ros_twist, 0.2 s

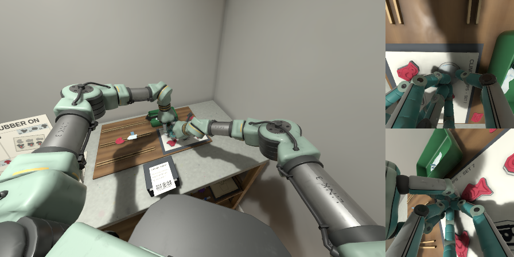R 578 283 39, 37 71 -60, -27 -54 -80, 5, tips 0 -10 147, 8 6 146, -9 6 147. L 584 309 31, 1 0 -100, 36 93 0, 18, tips 0 21 145, 6 -3 139, -18 -13 145. Base. Camera 107 26 537, 71 21 -67, 28 -96 0

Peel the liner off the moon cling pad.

right_twist: {linear: {x: 0.004, y: 0.005, z: -0.008}, angular: {x: -0.01, y: 0.01, z: -0.01}}
right_gripper: {position: 0.000}
right_thumb: {thumb_x: 0.000, thumb_y: 0.010, thumb_z: 0.000}
right_index: {index_x: -0.013, index_y: -0.008, index_z: 0.003}
right_middle: {middle_x: 0.016, middle_y: -0.010, middle_z: -0.001}
left_twist: {linear: {x: 0.000, y: 0.000, z: 0.000}, angular: {x: 0.00, y: 0.00, z: 0.00}}
left_gripper: {position: 0.003}
left_thumb: {thumb_x: 0.000, thumb_y: 0.000, thumb_z: 0.000}
left_index: {index_x: 0.000, index_y: 0.000, index_z: 0.000}
left_middle: {middle_x: 0.000, middle_y: 0.000, middle_z: 0.000}
cmd_vel: {linear: {x: 0.000, y: 0.000}, angular: {z: 0.00}}
